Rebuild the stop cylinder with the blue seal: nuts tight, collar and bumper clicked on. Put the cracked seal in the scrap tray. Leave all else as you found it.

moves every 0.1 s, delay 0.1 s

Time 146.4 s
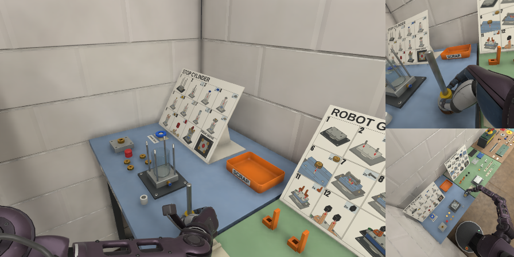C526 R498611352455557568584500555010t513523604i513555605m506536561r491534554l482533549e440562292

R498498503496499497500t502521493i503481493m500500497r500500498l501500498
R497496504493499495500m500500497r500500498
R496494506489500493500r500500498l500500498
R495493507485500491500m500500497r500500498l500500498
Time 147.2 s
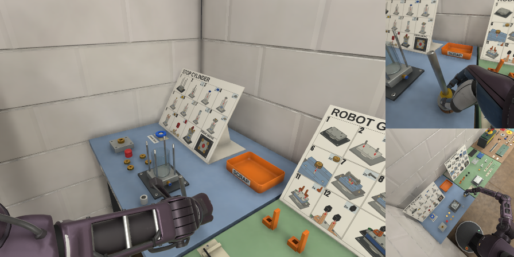C526 R496610356468582548583501555009t512524604i514555605m506537554r492534550l482533545e441552285

R493496510484500489500
R493497509484500489500
R493498510483500489500
R494499509483500489500t504520493r500501499l500501499
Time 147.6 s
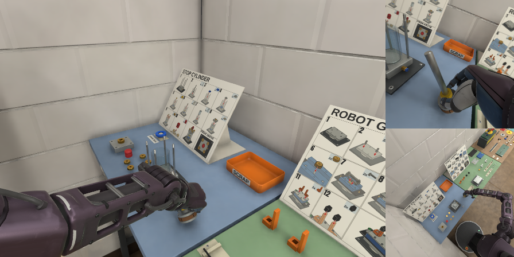C526 R494609358482594528583500555009t513524604i514555605m506538553r492535548l482534543e443546284

R494500510482500489500
R495502509483500489500e507506511
R495503509483500489500
R494504509483500489500
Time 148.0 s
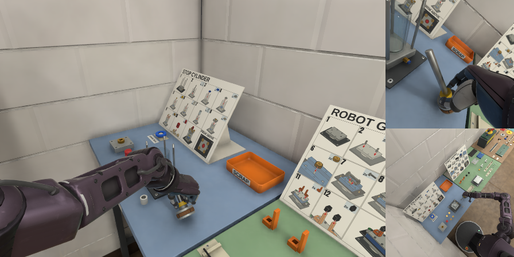C526 R492610361496600505583500555009t515524604i514555605m506538553r492536547l482535542e445547287

R494505509482500489500
R494506509482500488500
R495506509483500489500
R494507508484500489500t500520493
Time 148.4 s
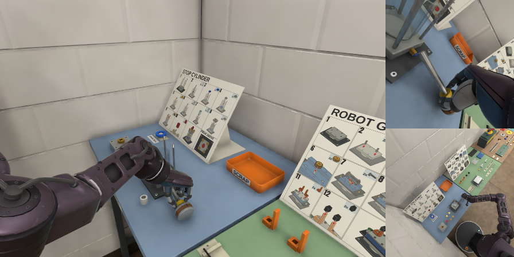C526 R491612364512597482583500555009t515524604i514555605m506538553r492536547l482535542e447553294

R496506506486500491500
R496505505489500493500
R498502503
hold
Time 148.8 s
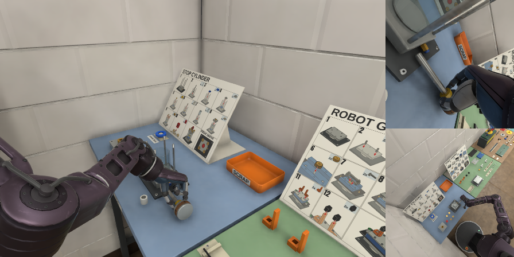C526 R490614365523591465584500555009t514524604i514555605m506538553r492536547l482535542e449558301

hold
R496500505
R493500510
R492500512
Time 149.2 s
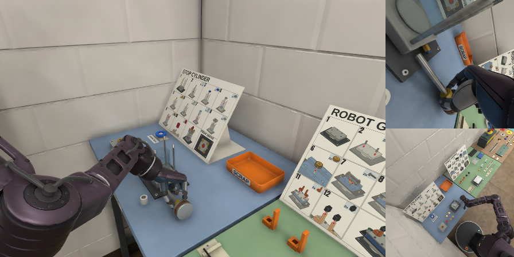C526 R489614366523591465584500555009t514524604i514555605m506538553r492536547l482535542e449559302

R493500510499500500500
R495500508
R496499506
hold
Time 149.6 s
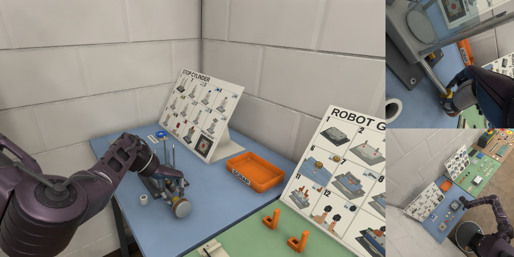C526 R487614369523590464584500555009t513524604i514555605m506538553r492536547l482535542e450561306

hold
hold
hold
R501495499504500502500
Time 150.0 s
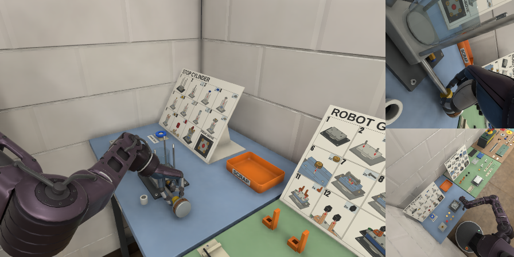C526 R487614369523590464584500555009t513524604i514555605m506538553r492536547l482535542e450561306

R502491496509500505500t503519494
R503489494513500508500t503518494i501483494
R503489494516500510500
R504490494517500511500
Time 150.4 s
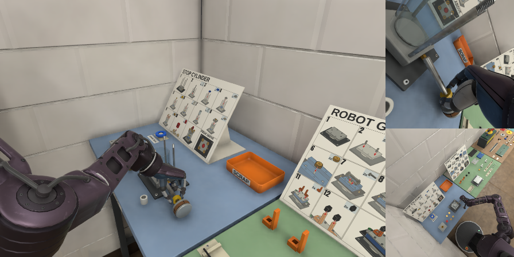C526 R488612368516596476583500555009t514524604i513555605m506538553r492536547l482535542e449558301

R504491494517500511500
R504492493518500511500
R505492492518500511500t500517494
R506493490518500511500
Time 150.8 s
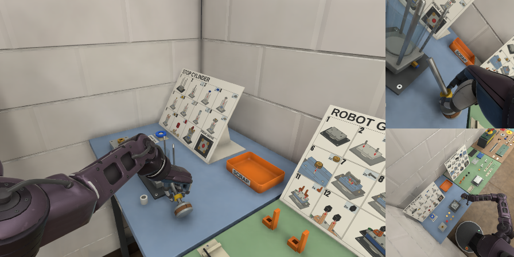C526 R489609366500600499583500555009t515524604i513555605m506538553r492536547l482535542e446552292

R506494490517500511500
R506496489517500512500
R506497490518500512500
R507498489518500511500
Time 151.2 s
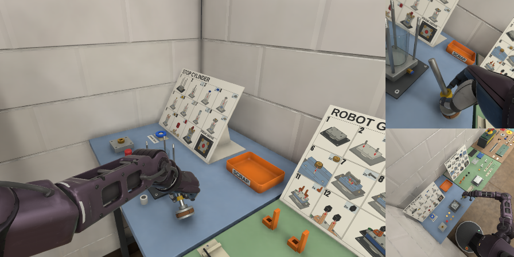C526 R492606363484596523583501555009t515524604i513555605m506538553r492536547l482535542e444547286

R507499489518500511500
R507500489518500511500
R507502490518500511500
R507504490517500511500
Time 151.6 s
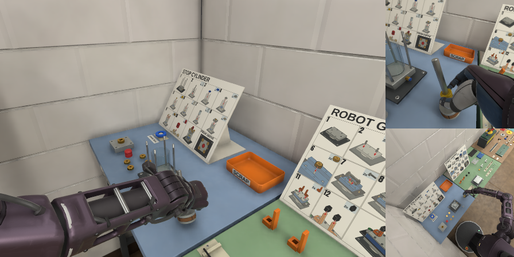C526 R495606359470584545583500555009t514524604i513555605m506538553r492536547l482535542e442546284

R506505491518500511500t499517495
R506506491518500511500
R505508492517500510500
R504509494514500509500
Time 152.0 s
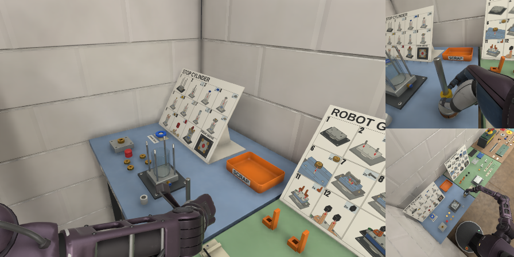C526 R497608355459566563583500555010t513524604i513554605m506537553r492536547l482535542e441555287

R502508496510500507500
R501505498505500503500
R500503500
hold
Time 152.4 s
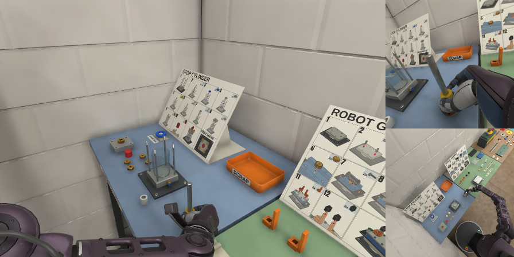C526 R498610354454554570583500555010t513524605i513554605m506537553r492536547l482535542e441562293

hold
hold
Rt500509498i501492498
Rt501500500i500499500
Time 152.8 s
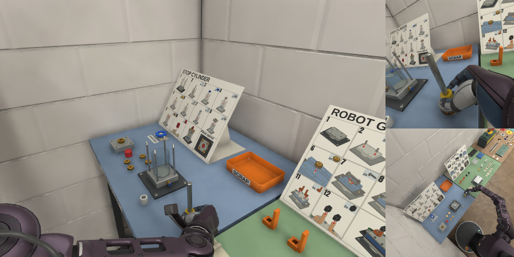C526 R498610354454554570583500555010t513524605i513555605m506537553r492536547l482535542e441562293

Rt500498500i500502500
Rt500496500i500504500
Rt500489499i500511500m500499502r500500501l500500501
Ri500512500m500500505r500499504l500498504
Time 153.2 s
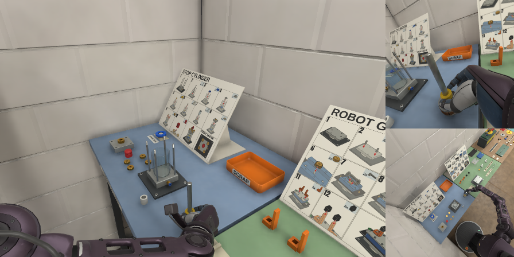C526 R498610354454555570583500555015t513520605i513558605m506537553r492536547l482535542e441562293

Rt500493500i500507500m500499506r500499503l500499503
Rt500498500m500499506r500499505l501498505
Rm500500505r500499504
Rr500499504l501499503
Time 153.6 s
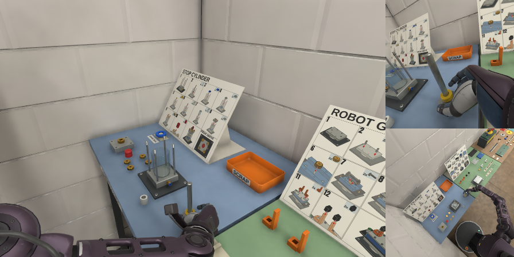C526 R498610354454555570583500555027t513511604i512567605m506536560r492534552l482533547e441562293

Rr500500502
Rl500500501
R499499501499500499500r500500501l500500501
R499499501496500497500
R498498501491500495500
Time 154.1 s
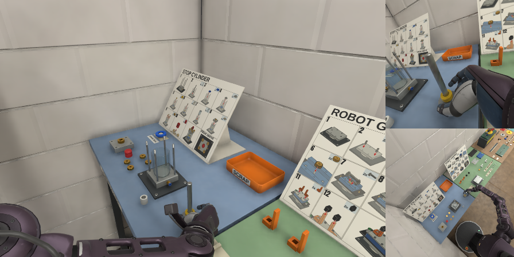C526 R498610354454555570583500555027t513512604i512567605m506537562r492534555l482533549e441562293

R498498502487500492500
R498497502485500491500
R498497502485500490500
R498497502484500490500
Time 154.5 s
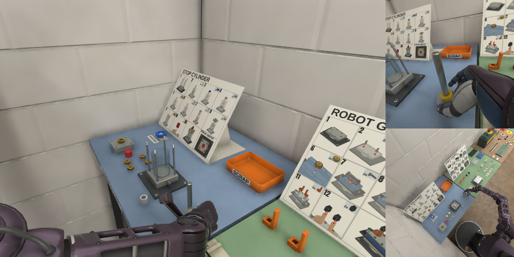C526 R498610354460569560583500555027t513512604i512567605m506537562r492534556l482533550e441557288

R498498503484500490500
R498498503486500491500
R498498502489500493500
R499498501493500496500
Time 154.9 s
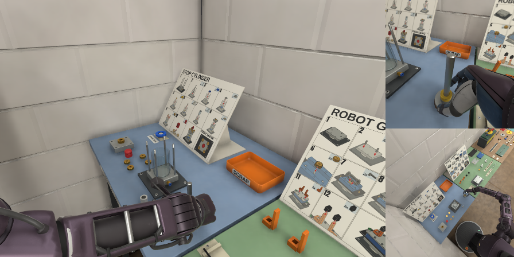C526 R498610354471585544584500555027t513512604i512567605m506537562r492534556l482533550e442550285

R499499501497500498500
hold
hold
hold
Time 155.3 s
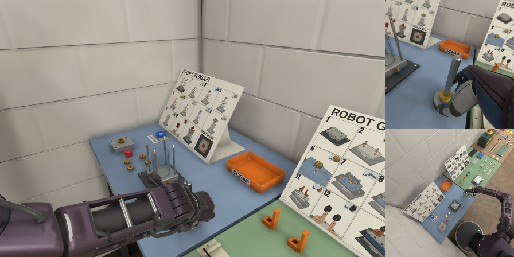C526 R498610354474588539584500555027t513512604i512567605m506537562r492534556l482533550e442548285

Rt500505500i500495500
hold
Rt500505500i500495500
Rt500504500i500495500
Rt500504500
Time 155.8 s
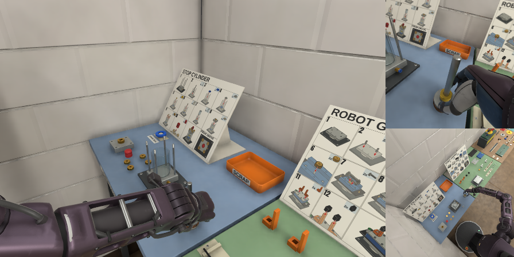C526 R498610354474588539584500555020t513516604i512562605m506537562r492534556l482533550e442548285

Ri500496500
Rt500504500i500496500
Rt500504500i500496500
Rt500504500i500496500
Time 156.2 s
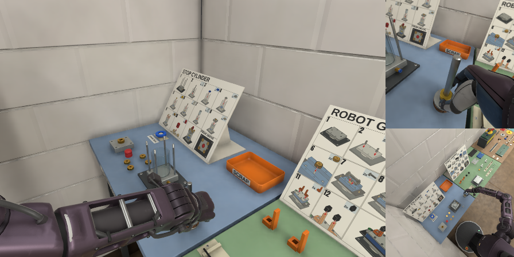C526 R498610354474588539584500555013t513521604i513557605m506537562r492534556l482533550e442548285

Rt499504500i500495500
Rt500502499i501497499
Rt500507498i501493498m500500499r500500498l500500499
Rt501511497i502489497m500500497l500500498
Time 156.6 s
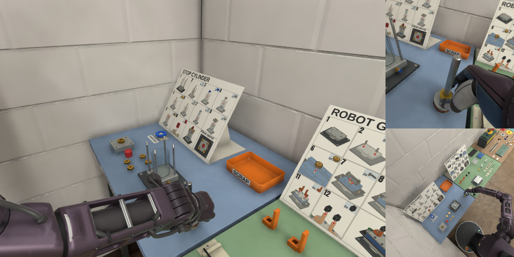C526 R498610354474588539584500555011t513522604i513555605m506537562r492534556l482533550e442548285

Rt501511497r500500497l501500498
R499493501t501512497i502489497m500500497l501500498
R499481501m500500497r500500498l501501498
R499468501r500500498l500500498
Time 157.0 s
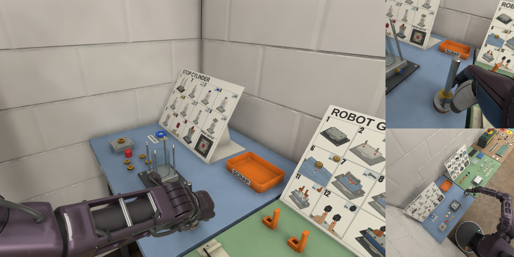C526 R498609354474588539584500555010t513523604i513554605m506537559r492534553l483533547e442548284

R499459501m500500497r500500498l500500498
R499454501
R499452501m500500498r500500498l500500498
R492456503m500500498r500500498l500501498
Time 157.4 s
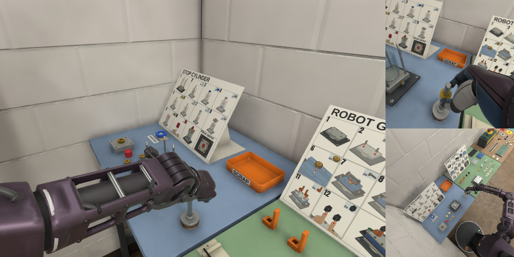C526 R498593354474588539584500555010t513523604i514554605m506537556r492534551l483533545e441541281

R480463505
R464477508
R451491511t502511497m500501498r499501499l500501499
R452513512
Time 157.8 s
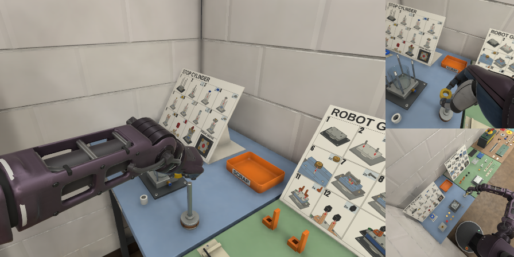C526 R489580356475588539584500555010t513523604i513554605m506537554r492534549l482534544e438533276

R466535509
R483551505
R493559503r500501499l500501500
R498559502
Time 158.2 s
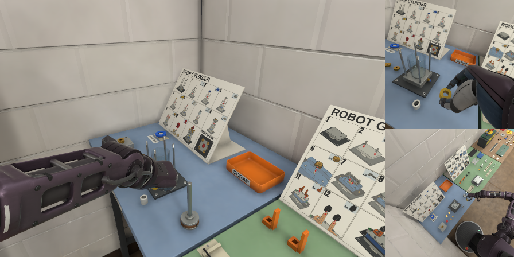C526 R477595358474588539584500555010t514523604i513554605m506538552r491534548l482535543e435532274

R499555501
R499545501
R499531500
R500518500e503507505
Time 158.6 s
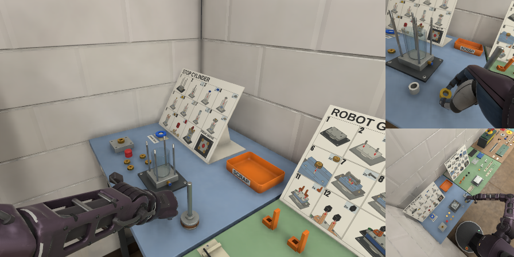C526 R477615359474588539583500555010t514523604i513554605m506538552r491535547l482535543e438543279

hold
R500501501
hold
hold
Rt500506499i500494499
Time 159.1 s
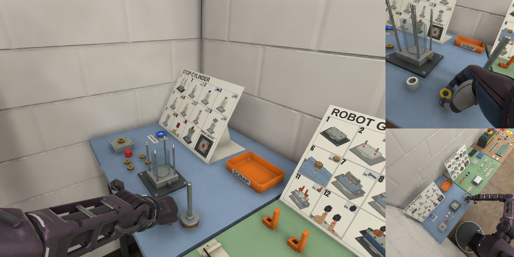C526 R477618358474588540583500555010t514523604i514554605m506538552r491535547l482535543e438545280

Rt499500500i499500500
Rt500498500i500502500
Rt500496500i500505500
Rt500490500i501512500m500499502r500500501l500500501
Rt499476499i500526499m500499505l500498504
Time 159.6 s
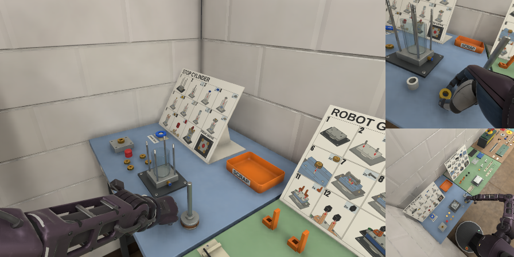C526 R477618358474588539583500555013t514521604i513556605m506538552r491535547l482535543e438545280

Rt498474499i500528499r500499505l500499503
Rt497477497i499523497m499500505r500499504l501498504
Rt497486497i499506499m499500505l500500503
Rt498497499i499495501m500500505r500500502l500500501
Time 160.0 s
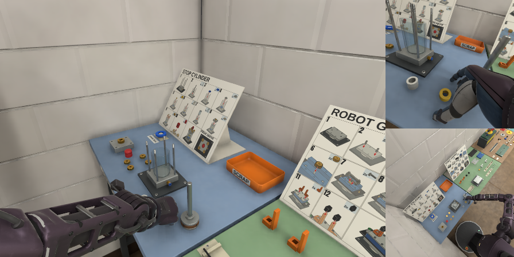C526 R477618358474588539584500555052t513496604i513584604m506537557r492534551l482534546e438545280

Rt500507502i500492502l500500501
Rt501510502i500494501r500500502l500500501
Ri500496501
Rt500507501i500495501r500500502l501499502
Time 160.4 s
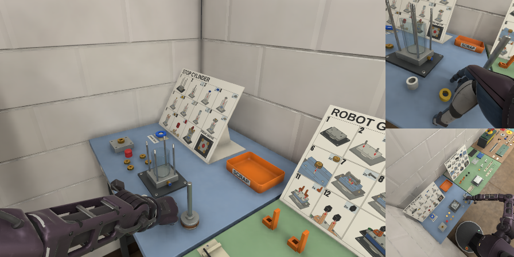C526 R477618358474588539584500555049t512496604i513579605m506537562r492534553l482533548e438545280

Rt500510501i500490501m500500498r500499500l501499500
Rt500513501i500487500m500500497r500500498l501500498
Ri500489500
Rt499506500i500496500m500500497r500500498
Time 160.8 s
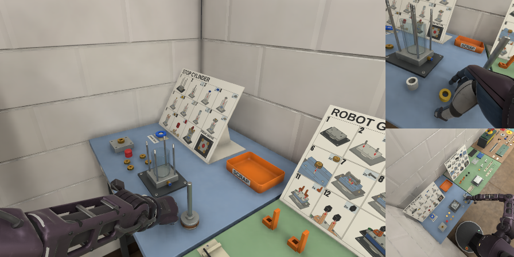C526 R477618358474588539584500555036t513506605i513571606m506537561r492534554l482533549e438545280

R497495500t499500500i500503500r500500498l500500498
R495485498t499497500i500505500m500500497r500500498
R498476489t500494499i500506499m500500504r500499502l500500502
R506474474t500491499i500508499
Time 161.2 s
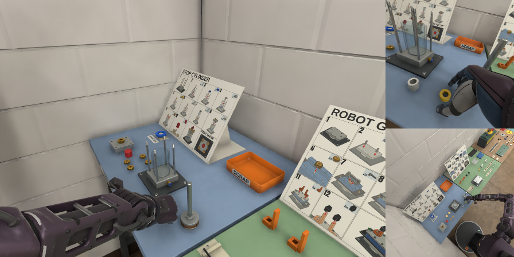C526 R476615358474588539584500555031t513510605i513569606m506537557r492534551l482533546e438543279

R517481462
R528491457r500500502
R538497470500500500500l500500501
R545498496r500501501
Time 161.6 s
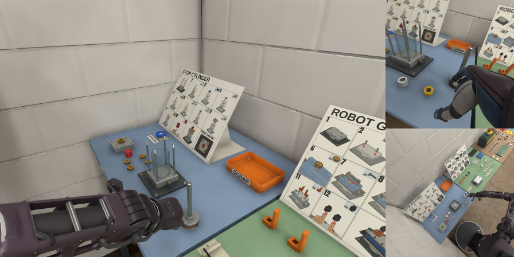C526 R482608344474588539584500555043t513501604i513577605m506537562r492533554l482533549e435535274

R542503519r500501501
R531510530
R515516530
R500517524
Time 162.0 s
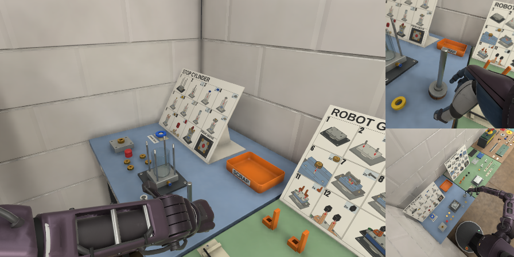C526 R498610347474588539583500555044t513500604i513577605m506537562r492534555l482533550e441544282

R493514515
R494507507
R497502503
hold
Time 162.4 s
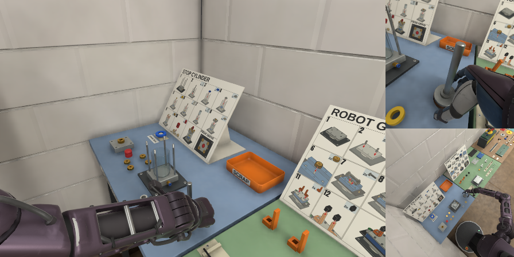C526 R498615354474588539584500555044t513500604i513577605m506537562r492534555l482533550e443549286

hold
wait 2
R500498501
hold
hold
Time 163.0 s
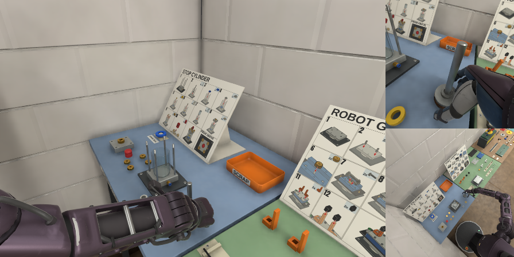C526 R498615354474588539584500555044t513500604i513577605m506537562r492534555l482533550e443549286

hold
R499499501t500506500i500493500
hold
Rt500506500i500493500
Rt500505500i500494500
